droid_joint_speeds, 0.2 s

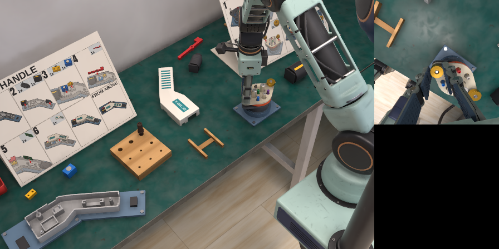R joints -12 38 -31 113 32 37 90, 469 -96 108, 0 0 -100, 78 -63 0, 26. Torso joints 379. Base. Camera -213 609 1116, 53 -37 -76, -62 -79 -4

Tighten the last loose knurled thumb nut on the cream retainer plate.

[0.16, -0.04, 0.21, -0.02, -0.25, -0.05, -0.64, 0.70, 0.000, 0.000, 0.000, 0.00]
